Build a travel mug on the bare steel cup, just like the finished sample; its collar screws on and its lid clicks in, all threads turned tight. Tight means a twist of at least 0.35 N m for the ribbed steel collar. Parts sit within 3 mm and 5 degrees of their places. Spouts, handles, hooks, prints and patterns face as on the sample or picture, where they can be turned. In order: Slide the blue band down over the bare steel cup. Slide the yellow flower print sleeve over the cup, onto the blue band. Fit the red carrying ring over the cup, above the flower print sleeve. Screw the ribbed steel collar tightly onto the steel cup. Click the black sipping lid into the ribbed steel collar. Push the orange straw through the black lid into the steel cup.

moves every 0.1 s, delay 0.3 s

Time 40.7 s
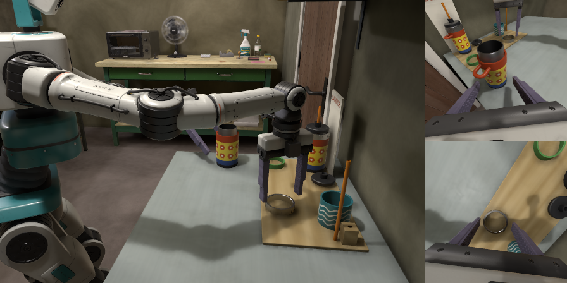C522 R543613426500600500595500530091e474545397 L505611502557557441428500431095e395577566

R500510500 L513511487
L509510491
R500501500 L506507493
L503504496
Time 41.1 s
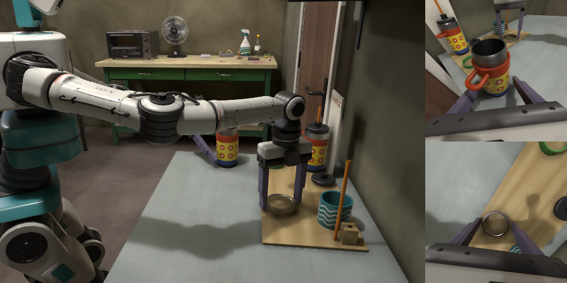C522 R543617426500600500595500530091e474547397 L511616496557557441428500431095e400577558

hold
hold
R500500500500500500482 L500500500500500500473
hold
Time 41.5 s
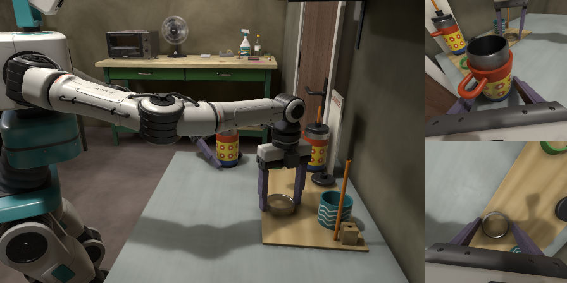C522 R543619426500600500595500530091e474548397 L514619493557557441428500431095e403577553

hold
hold
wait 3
L500500500500500500494
hold
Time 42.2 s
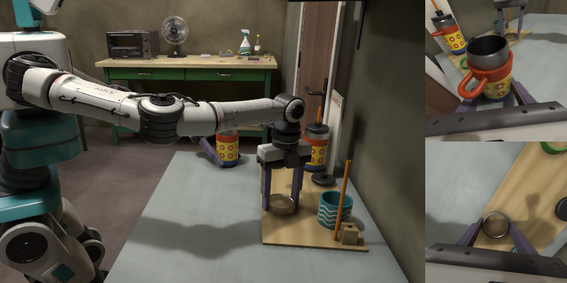C522 R543619426500600500595500530075e474548397 L514619493557557441428500431073e403577553

hold
R500494500
R499487502
R496480508500497500500
R492476517500494500500
R487474528500491500500
R483474537500488501500
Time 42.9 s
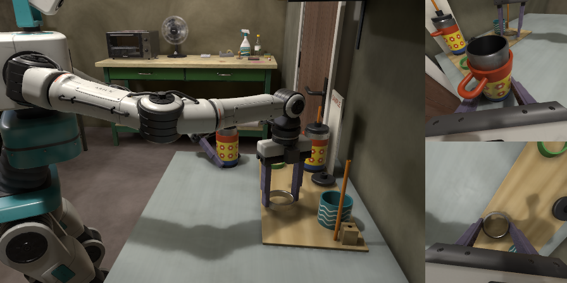C522 R543615427500600500595500530075e474547397 L514619493557557441428500431073e403577553

R482475540500486501500
R482475541500486500500
R481475540500486500500
R481476540500486501500
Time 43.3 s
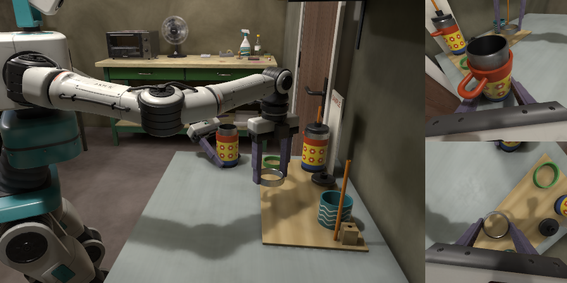C522 R537604440500600500589500545075e474544397 L514619493557557441428500431073e403577553

R482475540500486501500
R482476540500486500500
R481477541500486500500
R481480542500486500500
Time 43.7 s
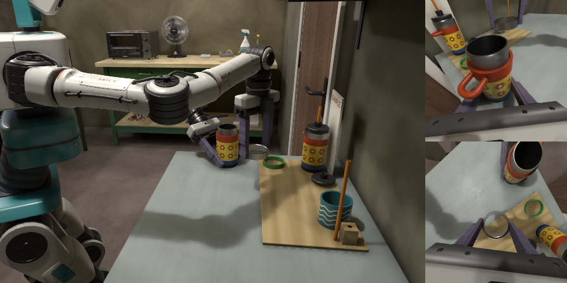C522 R528593458500600500578500563075e477540404 L514619493557557441428500431073e403577553

R480487544500487500500
R480493544500487501500
R482498541500487501500
R485501536501489500500
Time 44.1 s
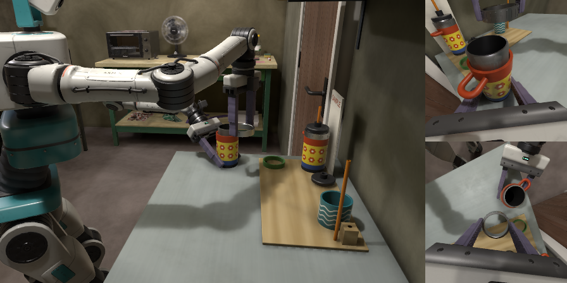C522 R521584474500600500564500577075e478536415 L514619493557557441428500431073e403577553

R489503524501494500500
R494504512
R498504505500499500500
R500502503
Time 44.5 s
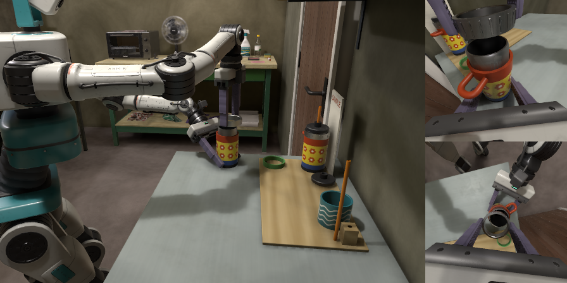C522 R512583493500600500547500588075e478534429 L514619493557557441428500431073e403577553

hold
R500500500
hold
hold
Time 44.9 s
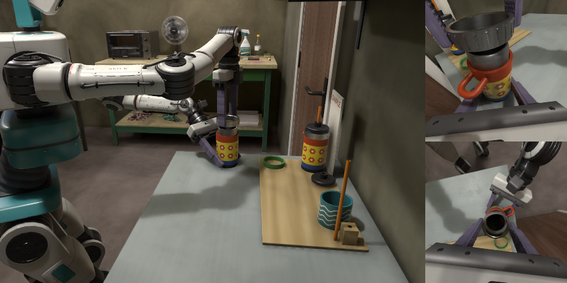C522 R511584496500600500546501589075e478535432 L514619493557557441428500431073e403577553

hold
R500503500
R500506500
R500507500
R500508500
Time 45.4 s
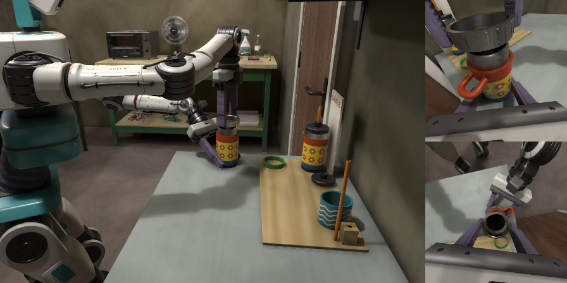C522 R511584495500600500546500589075e478535431 L514619493557557441428500431073e403577553

R500509500
R500509500
R500509500
R500508500
